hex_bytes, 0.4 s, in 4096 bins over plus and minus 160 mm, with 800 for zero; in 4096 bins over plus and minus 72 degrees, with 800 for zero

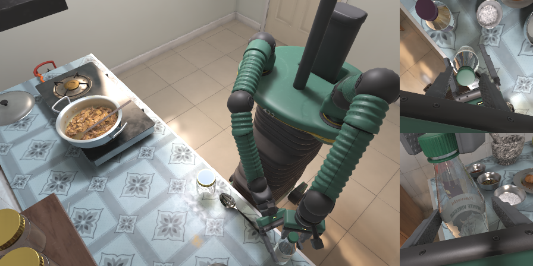R 308 1049 312, 37 43 -83, -91 0 -41, 95. L 302 930 327, 0 100 1, -98 0 18, 51. Base. Camera 1905, 0 77 64, 100 1 0

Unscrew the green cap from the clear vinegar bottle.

8057FE7F37FF8087FE34C8048047FC8008018009CE800800800
